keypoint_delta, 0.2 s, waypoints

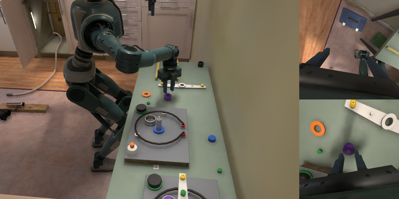R 96 677 1013, 0 100 0, 87 0 49, 31. L 11 490 1727, 0 100 0, 16 0 -99, 110. Base. Camera 741, 0 59 81, 100 0 0

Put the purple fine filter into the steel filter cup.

R498509500500499501500499500 B500500500
